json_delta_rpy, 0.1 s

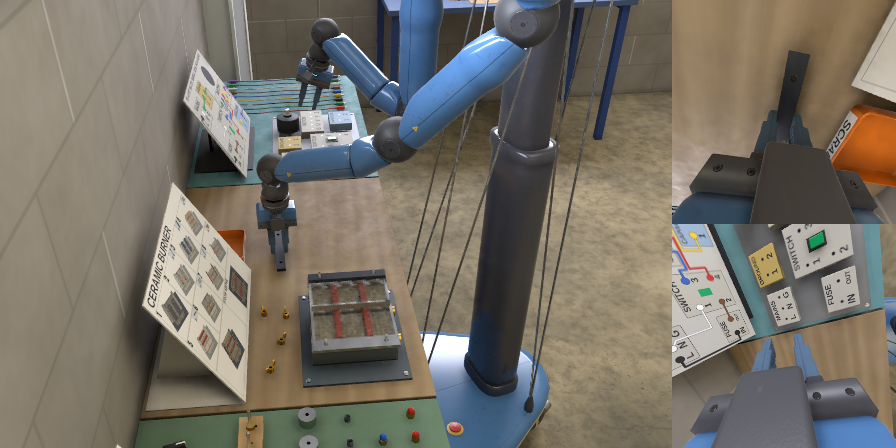R 272 -487 1051, 18 -24 -95, -87 41 -26, 29. L 484 -125 844, 0 0 -100, 97 -24 0, 21. Base. Camera 825 1230 1841, -29 -78 -56, -93 36 -2

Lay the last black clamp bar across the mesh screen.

{"left": {"position": {"x": 2.9, "y": 13.8, "z": 16.6}, "rotation": {"roll": 0.0, "pitch": 0.0, "yaw": -2.9}, "grip": 0.00}}
